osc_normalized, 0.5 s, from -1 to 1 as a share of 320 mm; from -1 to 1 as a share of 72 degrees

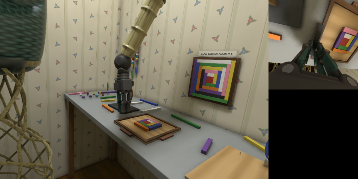R 481 -210 57, -7 -17 -98, -30 -94 18, 15. Camera -91 -620 289, 83 52 -18, 54 -84 8

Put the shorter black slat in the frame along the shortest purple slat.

[-0.020, -0.216, -0.013, -0.039, 0.009, 0.000, 1.00]
